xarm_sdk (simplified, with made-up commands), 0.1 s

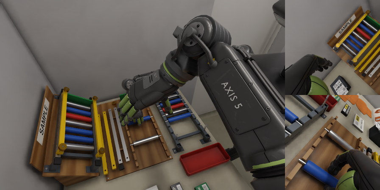R 509 -214 33, 3 -10 -99, -27 96 -11, 29, tips 15 24 124, 23 68 125, 7 69 125, -10 40 66, -22 39 60. L 456 90 459, 0 0 -100, -100 0 0, 96, tips 15 12 123, 21 -106 124, 4 -106 125, -13 -107 122, -28 -104 102. Base. Camera 456 355 782, 2 -72 -70, -100 3 -6
right.set_servo_cartesian([509.2, -213.9, 33.2, -173.9, 0.2, -164.3])
right.set_gripper_position(259)
right.move_thumb(14.6, 24.5, 124.0)
right.move_index(23.2, 68.5, 124.9)
right.move_middle(6.6, 69.0, 125.0)
right.move_ring(-10.2, 39.9, 66.1)
right.move_little(-21.7, 38.8, 59.7)
left.set_servo_cartesian([456.1, 90.0, 459.2, 179.8, 0.0, -90.0])
left.set_gripper_position(850)
left.move_thumb(15.1, 12.0, 123.1)
left.move_index(21.1, -105.6, 124.2)
left.move_middle(4.0, -106.2, 125.3)
left.move_ring(-12.5, -106.9, 121.5)
left.move_little(-28.1, -104.4, 102.2)
base.move(0.0, 0.0, 0.0)

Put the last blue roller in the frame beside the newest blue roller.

right.set_servo_cartesian([509.3, -214.4, 26.6, -173.8, 0.4, -164.4])
right.set_gripper_position(263)
right.move_thumb(14.7, 24.3, 124.0)
right.move_index(23.2, 68.5, 124.8)
right.move_middle(6.6, 69.1, 125.0)
right.move_ring(-10.3, 40.6, 65.2)
right.move_little(-21.2, 39.3, 59.4)
left.set_servo_cartesian([455.6, 90.0, 459.3, 179.8, 0.0, -90.1])
